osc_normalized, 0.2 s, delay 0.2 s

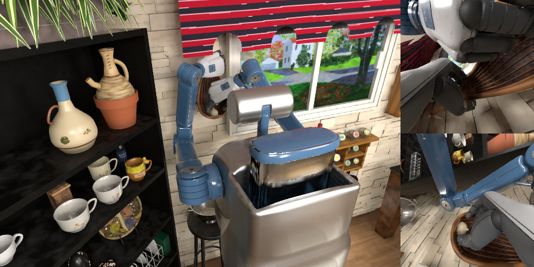R 499 15 1429, 61 0 -79, 0 100 0, 37, tips 21 26 177, 22 107 178, 9 62 106, -14 57 94, -30 55 84. L 614 7 1625, 99 -15 -4, 15 99 -4, 44, tips 21 -32 176, 30 -99 178, 6 -95 177, -18 -95 173, -40 -94 155. Camera -627 396 1904, 86 -22 -46, -27 -96 -6

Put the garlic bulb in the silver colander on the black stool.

[0.040, 0.014, -0.005, 0.000, 0.000, 0.000, 0.45, 0.000, 0.000, 0.000, 0.000, 0.000, 0.000, 0.000, 0.000, 0.000, 0.000, 0.000, 0.000, 0.000, 0.000, 0.000, 0.000, 0.000, 0.000, 0.000, 0.000, 0.000, 0.58, 0.000, 0.000, 0.000, 0.000, 0.000, 0.000, 0.000, 0.000, 0.000, 0.000, 0.000, 0.000, 0.000, 0.000, 0.000]
